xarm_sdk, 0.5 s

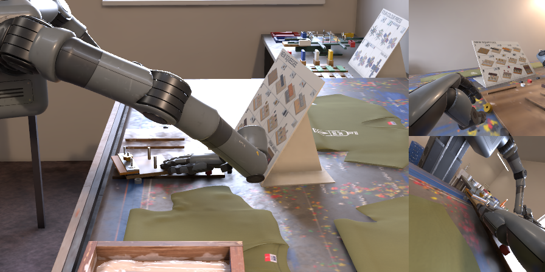R 478 -103 -24, -17 25 -95, -54 78 31, 29, tips 58 103 74, 33 143 96, 6 153 101, -22 144 97. L 601 343 45, 6 -68 -73, -88 32 -37, 27, tips 17 -25 124, 26 -69 125, 6 -69 124, -13 -40 67. Base. Camera -84 -1615 657, 35 88 -32, 93 -37 0
right.set_servo_cartesian([478.5, -102.8, -24.3, 162.1, 0.1, -145.5])
right.set_gripper_position(257)
right.move_thumb(58.0, 102.8, 74.3)
right.move_index(33.4, 143.2, 95.8)
right.move_middle(5.6, 153.3, 101.0)
right.move_ring(-21.9, 144.3, 97.2)
left.set_servo_cartesian([600.8, 342.7, 44.8, -153.6, -34.9, -125.8])
left.set_gripper_position(243)
left.move_thumb(16.9, -25.1, 123.7)
left.move_index(25.5, -69.0, 125.1)
left.move_middle(5.6, -69.0, 124.4)
left.move_ring(-13.1, -40.0, 66.6)
base.move(0.0, 0.0, 0.0)

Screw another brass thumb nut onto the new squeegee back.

right.set_servo_cartesian([479.8, -104.9, -30.6, 164.0, -0.5, -145.9])
right.set_gripper_position(126)
right.move_index(33.4, 142.9, 96.8)
right.move_middle(3.6, 138.8, 114.8)
right.move_ring(-22.0, 143.7, 96.7)
left.set_servo_cartesian([607.8, 344.0, 34.3, -155.5, -37.1, -121.6])
left.set_gripper_position(241)
left.move_thumb(17.0, -25.0, 123.6)
left.move_index(25.4, -69.1, 125.1)
left.move_middle(5.6, -68.8, 125.2)
left.move_ring(-13.2, -40.1, 66.4)
